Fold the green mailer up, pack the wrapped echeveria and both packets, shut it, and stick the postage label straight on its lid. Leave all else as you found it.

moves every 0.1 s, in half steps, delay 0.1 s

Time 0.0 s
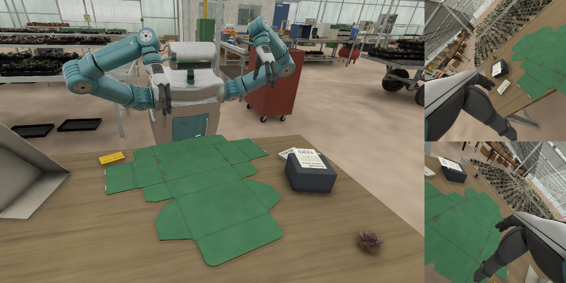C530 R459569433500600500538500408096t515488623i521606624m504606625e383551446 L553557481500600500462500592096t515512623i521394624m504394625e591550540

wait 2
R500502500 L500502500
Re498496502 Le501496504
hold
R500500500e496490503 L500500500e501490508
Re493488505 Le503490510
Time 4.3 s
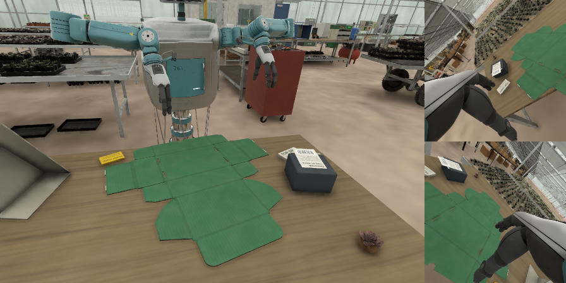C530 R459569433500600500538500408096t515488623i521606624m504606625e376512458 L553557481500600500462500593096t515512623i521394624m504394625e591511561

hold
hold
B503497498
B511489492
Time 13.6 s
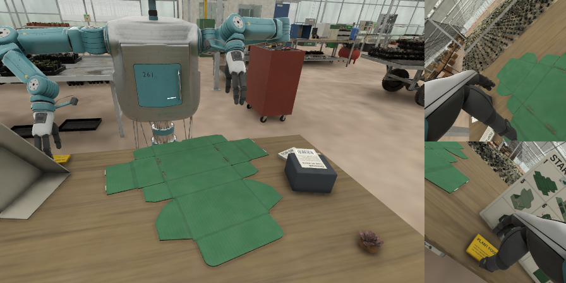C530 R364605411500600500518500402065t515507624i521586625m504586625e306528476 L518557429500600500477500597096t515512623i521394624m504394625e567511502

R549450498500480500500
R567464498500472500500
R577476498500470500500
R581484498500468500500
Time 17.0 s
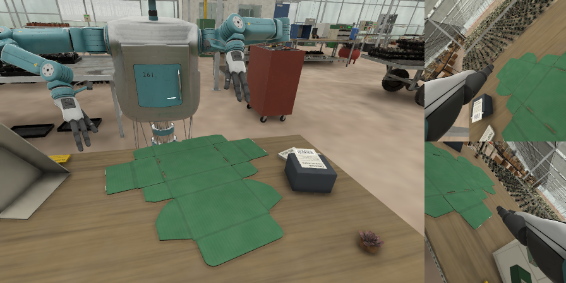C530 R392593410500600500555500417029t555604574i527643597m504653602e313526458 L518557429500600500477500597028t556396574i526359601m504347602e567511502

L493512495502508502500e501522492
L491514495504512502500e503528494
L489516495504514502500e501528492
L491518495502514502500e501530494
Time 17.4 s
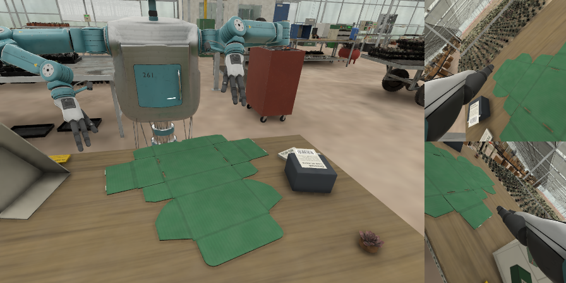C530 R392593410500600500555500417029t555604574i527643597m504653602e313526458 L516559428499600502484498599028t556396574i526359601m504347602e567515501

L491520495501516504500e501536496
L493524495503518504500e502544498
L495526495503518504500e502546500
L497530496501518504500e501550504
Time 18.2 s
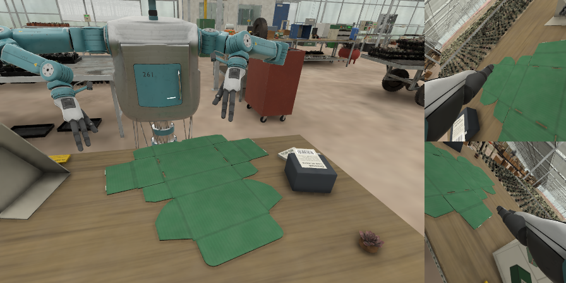C530 R392593410500600500555500417029t555604574i527643597m504653602e313526458 L514570426495600506509494599028t556396574i526359601m504347602e568533501

L522538503499512504500e497552526
L526540505500512502500e496550528
L531542508500510500500e494548530
L535544511500508500500e494544533
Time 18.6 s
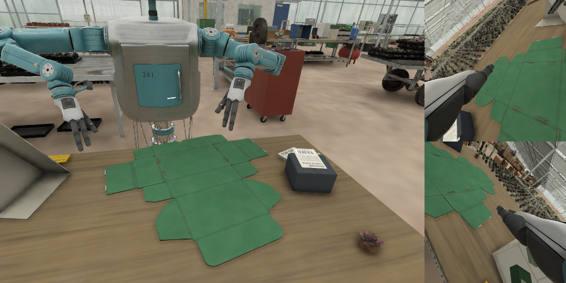C530 R392593410500600500555500417029t555604574i527643597m504653602e313526458 L518578426492599506519495598028t556396574i526359601m504347602e567544506

L539544513498508500500e495540540
L542544517498506498500e495534540
L544542520501504496500e493530539
L546540522501504496500e493526539
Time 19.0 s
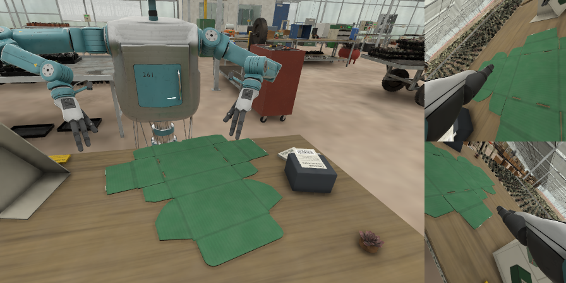C530 R392593410500600500555500417029t555604574i527643597m504653602e313526458 L525586429492600506525496597028t556396574i526359601m504347602e566553514

L545540524501504494500e493522539
L545538526501502494500e493518537
L543532526501502494500e494514533
L539530525503502494500e496510530
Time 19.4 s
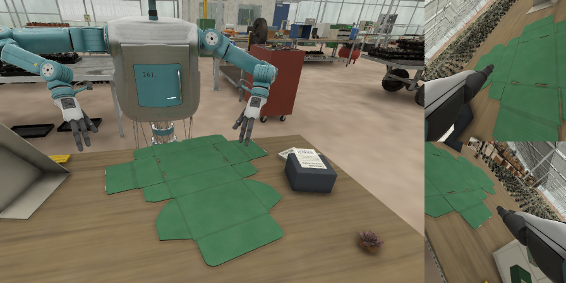C530 R392593410500600500555500417029t555604574i527643597m504653602e313526458 L536595434496600506527495596028t556396574i526359601m504347602e565557522

L535526523503502494500e497508526
L529522522503500494500e495506524
L524516519501500494500e495504520
L518512514e498500514
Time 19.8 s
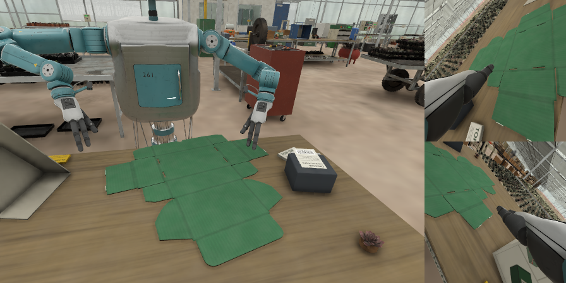C530 R392593410500600500555500417029t555604574i527643597m504653602e313526458 L544601439500600508528492596028t556396574i526359601m504347602e564559528

L513510510501500496500e499502508
L507504505
hold
hold
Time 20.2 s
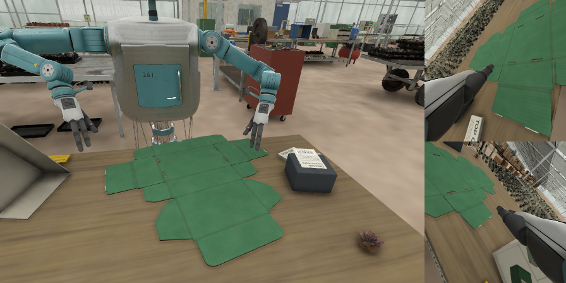C530 R392593410500600500555500417029t555604574i527643597m504653602e313526458 L547603441503600508528492596028t556396574i526359601m504347602e563559531

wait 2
R502500496
R507500489498496504500
R515498480493492509500
R522496473488488513500e522510467
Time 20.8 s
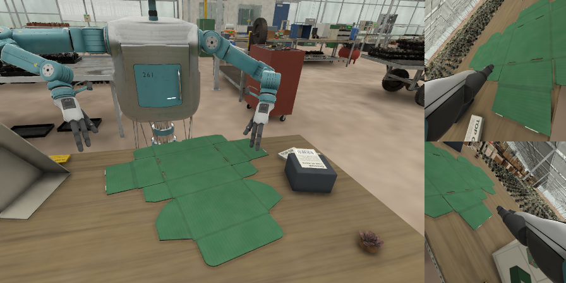C530 R393593409499600499556500417029t555604574i527643597m504653602e314526457 L547603442503600508528491596028t556396574i526359601m504347602e563559531

R533494466486486514500e532520458
R547494462486484514500e541526449
R562492457484482514500e550534444
R574492459482484512500e555546445
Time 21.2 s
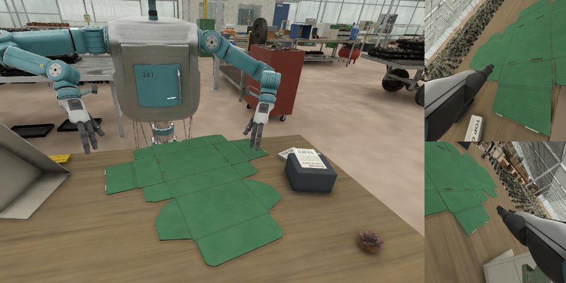C530 R399591402489599489564499423029t555604574i527643597m504653602e321529448 L547603442503600508528491596028t556396574i526359601m504347602e563559531

R583490464483486506500e565558450
R588490471486488502500e570574458 L500500500
R590492477490494499500e575582467
R583496482497500496500e577590480
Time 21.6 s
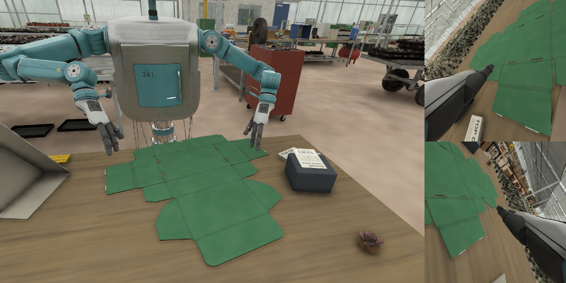C530 R416589394485596477572495431029t555604574i527643597m504653602e334541437 L547603441503600508528491596028t556396574i526359601m504347602e563559531

R572500487503504492500e577594496
R555510493507508491500e573596511
R539520497513514492500e570592523
R524530501517516492500e564586532
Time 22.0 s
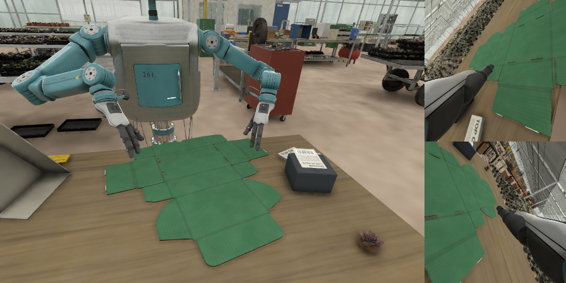C530 R432590391489597479570493429029t555604574i527643597m504653602e351561435 L547603441503600508528491596028t556396574i526359601m504347602e563559531

R513536506521516493500e557576540
R505538511523516495500e551564541
R498538514521514495500e542552538
R496536514519512496500e532540534
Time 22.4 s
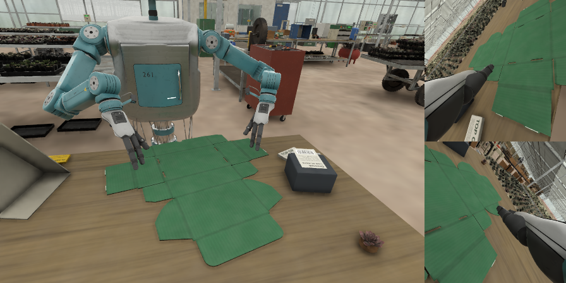C530 R435597393493600496561501421029t555604574i527643597m504653602e363577443 L547603441503600508528492596028t556396574i526359601m504347602e563559531

R495528509514508498500e523528525
R497516508508504499500e514516514
hold
hold
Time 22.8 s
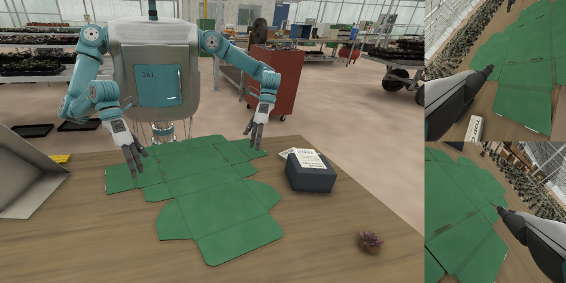C530 R435603395496600507556509418029t555604574i527643597m504653602e368583448 L547603441503600508528491596028t556396574i526359601m504347602e563559531

hold
R500518502 L500518502500502500500
R499538504 L499538504
R499554506500500502500 L497556506502502500500
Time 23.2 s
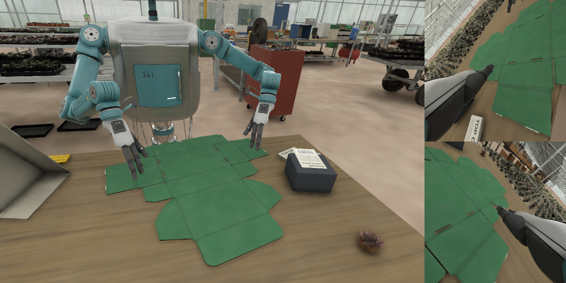C530 R435603395496600507556508418029t555604574i527643597m504653602e368584449 L547603441503600508528492596028t556396574i526359601m504347602e563560531

R499558508 L497560506
R497548510 L501548508
R495532511 L503532510
R495520509 L503520510
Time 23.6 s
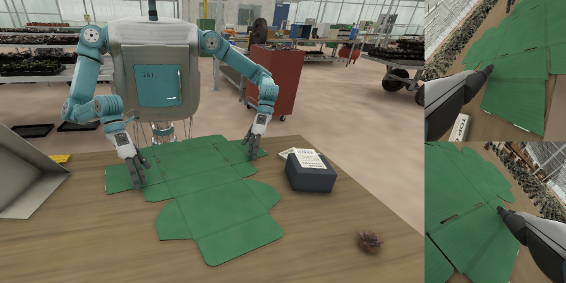C530 R434615397494600507556509418029t555604574i527643597m504653602e367587454 L547615443503600509529491595028t556396574i526359601m504347602e561564532

R495514505 L503514508
R498508502 L501508504
Rm500499501 Lm500501502
Rm500499502 Li501498497
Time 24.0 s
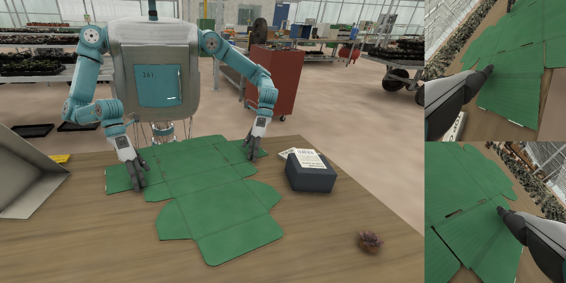C530 R433618398495600507556509418030t555604574i527643597m504654601e365588456 L547618444503600508529491595029t556396574i526358599m504346601e560564534

L500502502502500500500i501498496m501501502
Li501498496m501502502
R500502502 Li501498495m501501501
R499502506502498500500 L498502502502502500500i501498495m501502502
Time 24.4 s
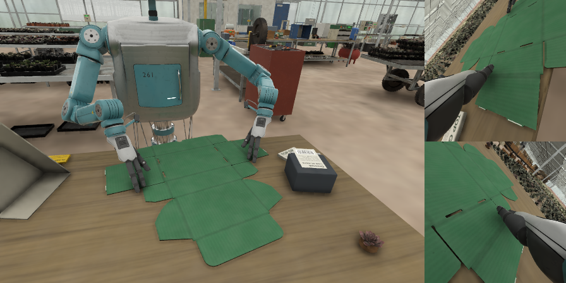C530 R433618399495600506556508418030t555604574i527643597m504654601e365588456 L547618445502600508529492595029t556396574i526358599m504346601e560564534

R494500513502496500500m500499501 L491502505i501498496
R479500524502492500500 L483502510502504500500i500499500
R460500529500490500500 L474500511502506498500i500501502m501503503
R446500531500488502500m501498503 L465500510502506498500
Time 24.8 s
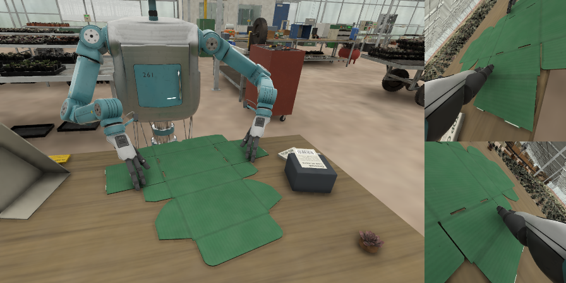C530 R432618401495600507559508419030t555604574i527643597m504655601e362588457 L545619446502600508530492595031t556396574i527355594m504346601e560564535

R440500531502488502500m501497503 L455502508502506500500
R440500531502488500500m501498502 L453502508m502502503
R440502531502488500500m501499501 L451502508502506500500m503502503
R438502530502488500500m501498502 L449502508
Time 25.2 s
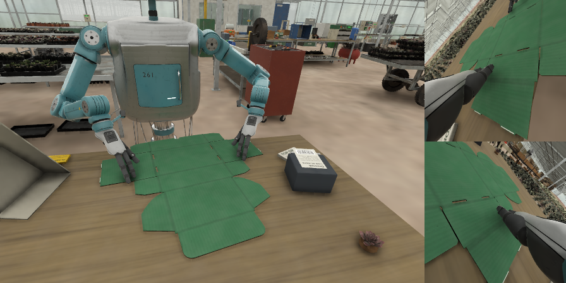C530 R419618408494600506565508425029t555604574i527643597m504653602e349587463 L537618447503600508533492594029t555396574i527357597m502347602e559565536

R438502530502488500500 L449504506502506500500m505502502
R439502533502488500500 L449504508
R439502533502488502500m503498502 L451504508m506501501
R444502531502490502500 L456504511504504501500m507501501
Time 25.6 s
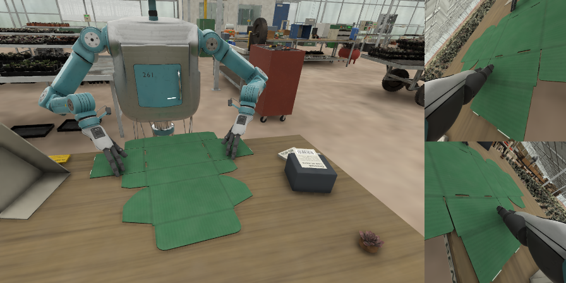C530 R406618414494600505571508430029t555604574i527643597m502653602e334581471 L527618448503600507535492593029t555396574i527357597m501347603e557568535

R450502530 L464502512
R463502523m502499502 L476502511m506502502
R476502515 L483502510
R487502506 Lm502502502
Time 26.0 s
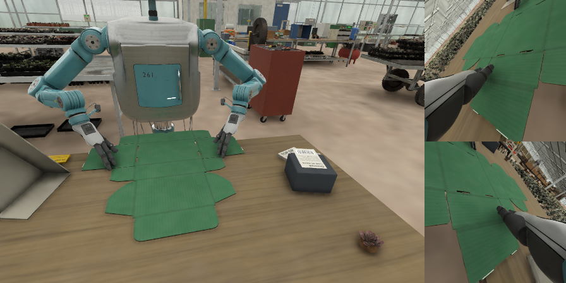C530 R396618421493600505574508433029t555604574i527643597m506654602e323573477 L520618451503600508536492593029t555396574i527357597m507346602e555571535

Rm500499501
Lm501502503
Rm499499500 Lm500502503
Rm499498501
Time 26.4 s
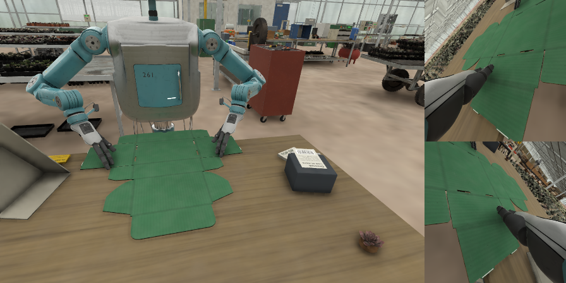C530 R394618421493600505574508433030t555604574i527643597m506654601e322572478 L519618451503600508536492593030t555396574i527357597m507346601e555571536

Rm498497503 Lm499502502
Lm499503503
R500502500m498498502 Lm499502502
Rm499497504 L500502500
Rm499497504 Lm500502503
R498502500 Lm500503503
Rm499497503 Lm500503503
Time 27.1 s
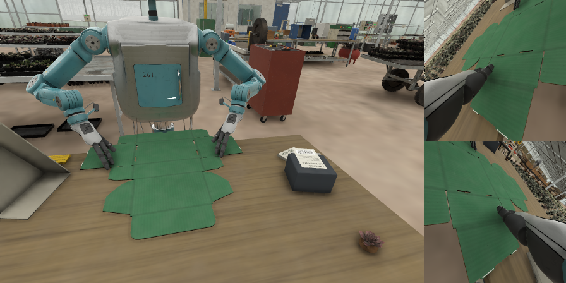C530 R394618421493600505574508433029t555604574i527643597m505654602e322572478 L519618451503600508537492593030t555396574i527357597m505346602e555571536

R500488498 L504490499
R502464496502498500500 L513468496m499503503
R513454506501492496500m499499501 L522454483496504499500m499501502
R525466523497480492500m500502498 L531460464490512503500m500499499e514484486
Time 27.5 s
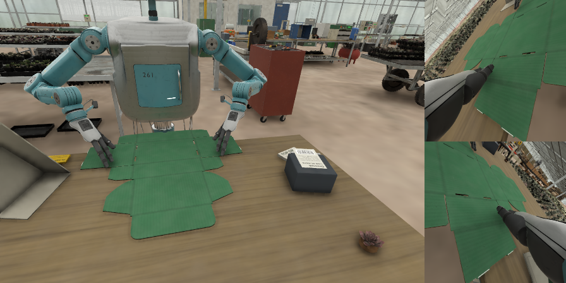C530 R395614421494600505575508434028t555604574i527643597m504651604e322571477 L520614451503600508537492592028t555396574i527357597m504349604e556570535

R533488541496470487500 L533480450483520506500m500498498e506494485
R534504547496466485500 L531502444479524509500
R534514549496466483500 L530518441477524509500
R532518548496468483500 L530524441475524509500
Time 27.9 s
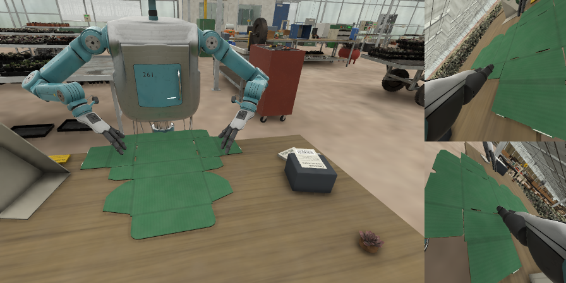C530 R402612430502600502588499452029t555604574i527643597m504653602e320568478 L527611440498600495551505586029t555396574i527357597m504347602e558568532

R532516548496468483500 L528524441475524509500
R534516549496468485500 L530524441477524507500
R532516548496468485500 L530524441477524507500
R532518548498466484500 L530524441477524507500
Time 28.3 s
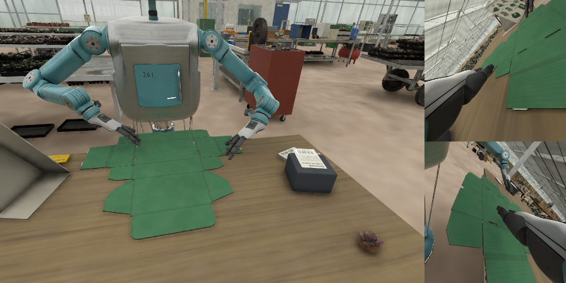C530 R409615440513599500596487474029t555604574i527643597m504653602e318568481 L532616426489597479564523573029t555396574i527357597m504347602e555572525

R532518548498466484500 L530524441475524507500
R534516547496468483500 L530526441475524507500
R534518547496468485500 L527524447479522507500
R532522546496468485500 L522520456483518506500
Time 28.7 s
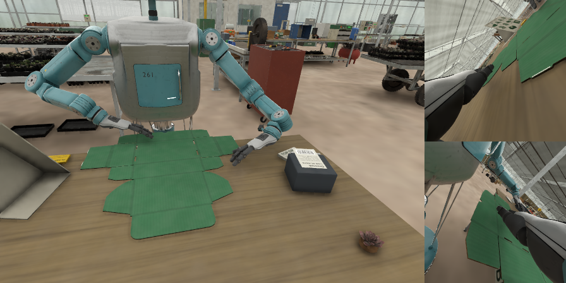C530 R417619450524597502597476498029t555604574i527643597m504653602e320570482 L538621413478591466573539556029t555396574i527357597m504347602e549578510

R525532538498474488500 L514514470488512502500
R514544520499486494500
R503546506
R500540502
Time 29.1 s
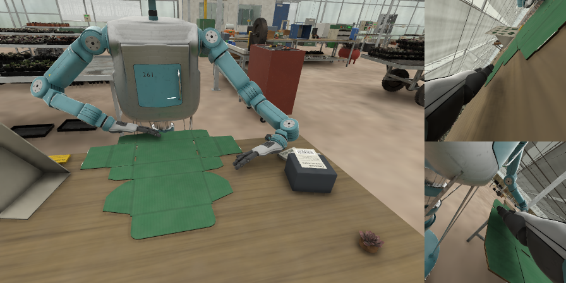C530 R421626457530595504594469514029t555604574i527643597m504653602e323574482 L540623408473588461576545547029t555396574i527357597m504347602e545577498

R500532500500500500500
R498528500
R500520500m501498502
R500510500m501498503
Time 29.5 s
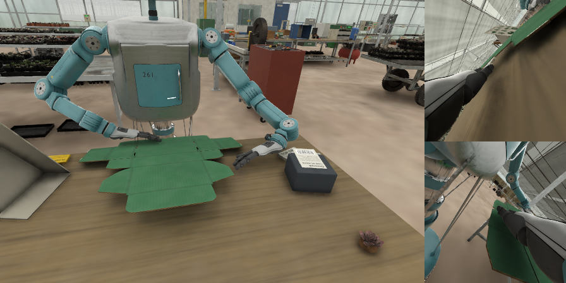C530 R421632457531595504594469514030t555604574i527643597m504655600e325577483 L540623408473588461576544547029t555396574i527357597m504347602e545577498

Rm501498503
Rm501497504
hold
Rm500497503 L490500497500502500500
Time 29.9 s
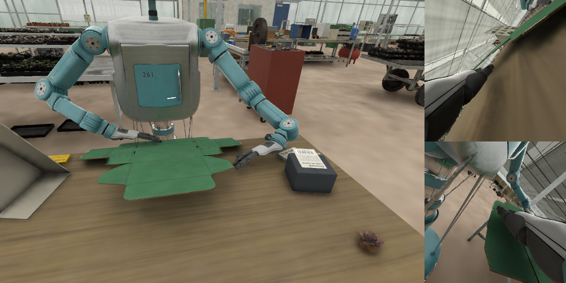C530 R421633457531595504594469514030t555604574i527643597m505655600e325577484 L540623408473588461576544547029t555396574i527357597m504347602e545577498

R500502500m500497503 L473500491500506500500
Rm500497504 L452500484500510500500
Rm500497504 L436500478500512500500
Rm500496504 L429502475500514500500
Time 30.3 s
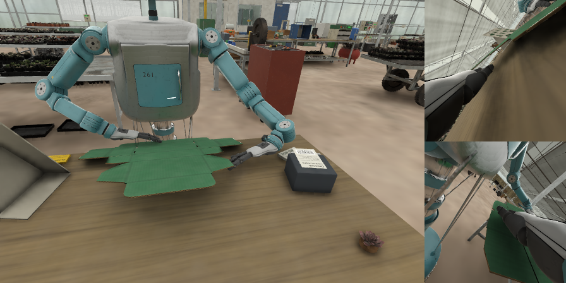C530 R421633457531595504594469514030t555604574i527643597m505654601e325577484 L533623406471588463579544543029t555396574i527357597m504347602e543577496

L425502474500514500500
L424500476500516500500
L426498476500516500500
L429498475500516500500
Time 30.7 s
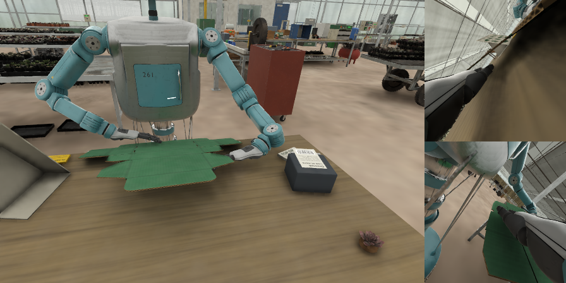C530 R421633457531595504594469514029t555604574i527643597m505653602e326577484 L517623401467588466583544534029t555396574i527357597m504347602e538578490

L431496475500516500500
Rm499497503 L438494478500516500500
L450496484500516500500
L467496488500510500500
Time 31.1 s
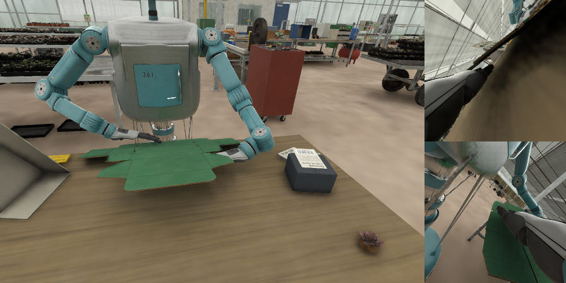C530 R421633457531595504594469514029t555604574i527643597m505652602e326577484 L503623396464588470587544524029t555396574i527357597m504347602e531577482

Rm499499502 L485498494500504500500
R500502500
Rm499498503
Rm499498502
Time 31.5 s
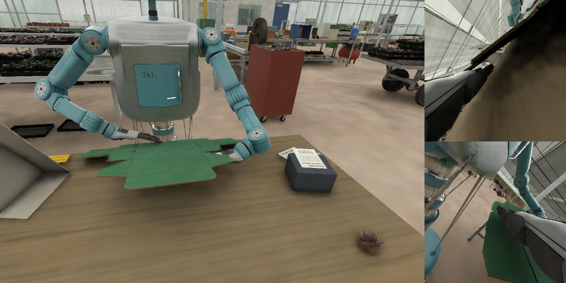C530 R421633457531595504594469514029t555604574i527643597m505653602e326577484 L500622395463588471587544521029t555396574i527357597m504347602e529576478

R500494500
R500478500m499499501
R501460496
R503444494m500501499e491488493
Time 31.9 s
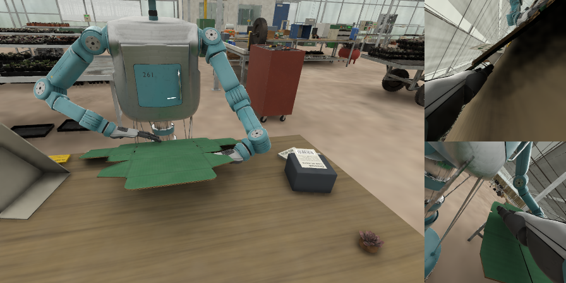C530 R421630457531595504594469514029t555604574i527643597m504652604e325576483 L500622395463588471587544521029t555396574i527357597m504347602e529576478

R511446475500504500500m500502498
R523458444500508500500
R534472420500510500500
R538480408500510500500
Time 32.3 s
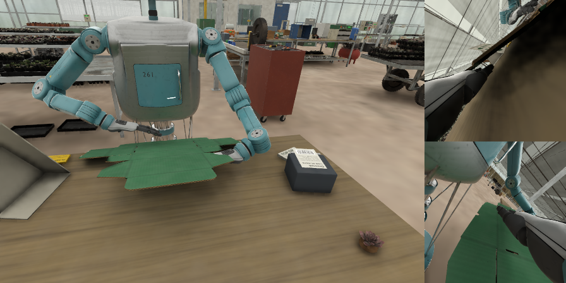C530 R425620448530595503595469510030t555604574i527643597m504654602e326576479 L500622395463588471587544521029t555396574i527357597m504347602e529576478

R537490414500510500500
R532504425500510500500
R523524446500508500500
R509542473
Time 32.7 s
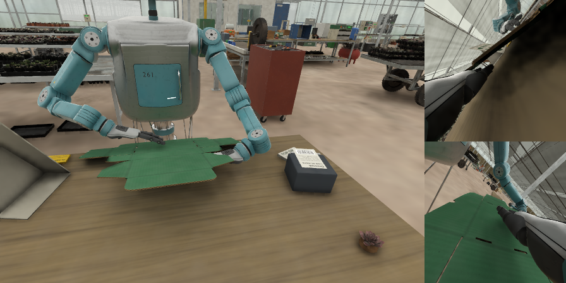C530 R432620431530595501595470503030t555604574i527643597m504654602e336582469 L500622395463588471587544521029t555396574i527357597m504347602e529576478

R503550494
R498552502498502500500
R500548502m500496505
R499544504m500493508
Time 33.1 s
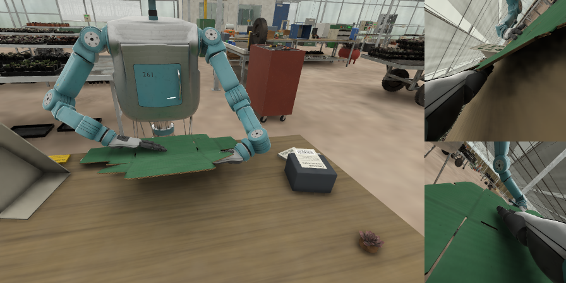C530 R433628429534594500594466502034t555604574i527646593m504660594e340584470 L500623395463588471587544521029t555396574i527357597m504347602e529576478

R498538504i500497504
Ri500494507
Ri500493508m501493509
Ri500493509m501492509
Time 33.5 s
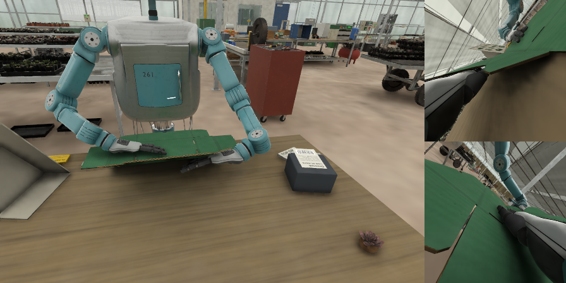C530 R433631429535594500593465502034t555605573i527648591m504659595e341586472 L500623395463588471587544521029t555396574i527357597m504347602e529576478

Rt500499502i500492510m501492510
Rm501491511 L499496504502500502500
Rm501490512 L498490516505502507500
Rt500499502m501490512 L494484528511502511500
Ri500491510m501489512 L489480535514504516500
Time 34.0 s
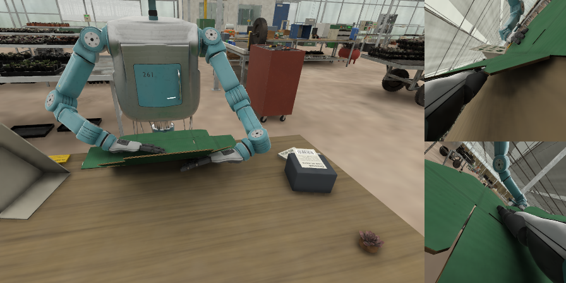C530 R433631429536593500593464502033t555604574i527647592m504658596e341586472 L499622396461588472587545521029t555396574i527357597m504347602e529576479

Rt500499502i500491511m500488513 L485480538514508516500
Rt501499502i499490511m500488514 L481480540512508516500
Rt501498502i499490512m500488514 L482482544511508511500t503499497e516512530
Ri498489512m500487515 L484486548505508507500
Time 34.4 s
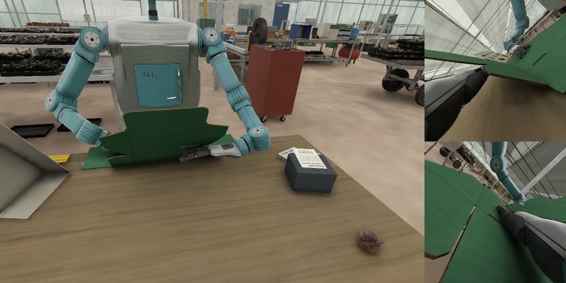C530 R434631429536593500593464502033t556604575i528646593m505657597e341586472 L496618405451585482582552523030t553396576i527357597m504347602e531579484

Rt499499501m500485516 L486492549502508502500t504500496
Rt499500501i498488512m499486515 L485500551t504500497
L488508549t507501498
Rt502500500i498489511m499486514 L488516547
